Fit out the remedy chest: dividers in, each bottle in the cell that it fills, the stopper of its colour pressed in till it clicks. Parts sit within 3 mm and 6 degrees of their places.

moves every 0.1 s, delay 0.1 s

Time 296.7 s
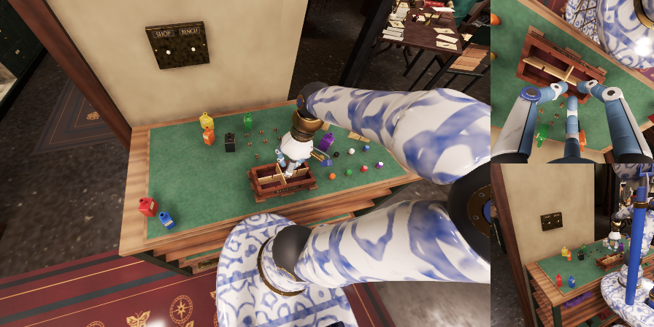C555 R534626335496600500403496474018t500483647i515509647m485509647e552533262 E485555

R517503514500503500500
R528504522500508500500
R535506527500513500500i502501500
R534506527500518499500
R531504525500522498500e433498545
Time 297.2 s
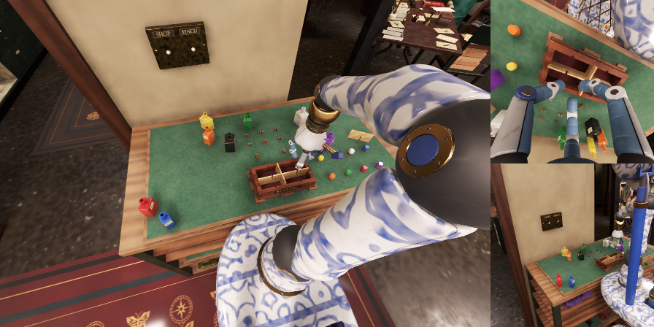C555 R547628345495600499401495489027t500478647i519511647m481511647e543530271 E485555

R530503524501524498500e432506552
R535505528501530499500e453516559
R541506532501537499500e473523563
R543507533500540499500e489527561
R543506533500541499500e501530557
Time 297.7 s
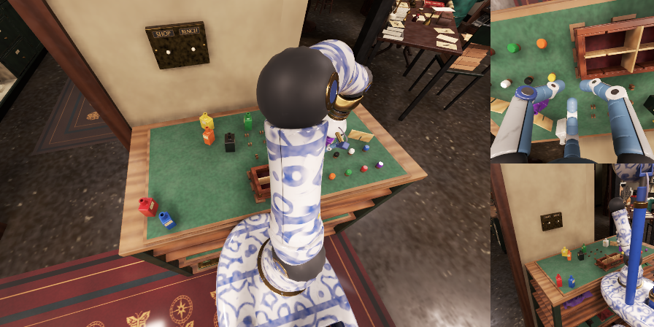C555 R566629360498600501411497546027t500478647i519511647m481511647e514536302 E485555

R543505533500542499500e509532552
R542505532500542499500e516533546
R542505533500541499500e523535542
R542505533501541499500e529536537
R543505534501541500500e536537531
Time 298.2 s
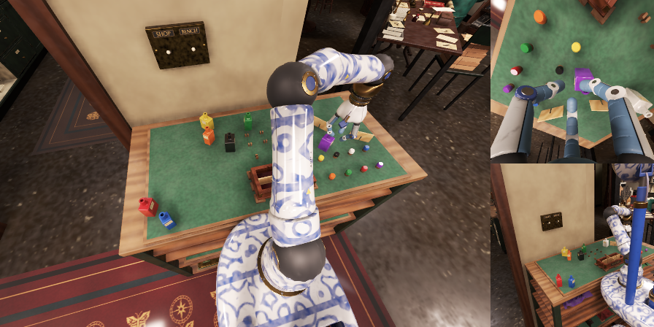C555 R590632378500600500470500595027t500478647i519511647m481511647e521555332 E485555

R543505534501540500500
R543506533500533499500
R540507532501524499500
R533508527501515500500
R526509521501508500500
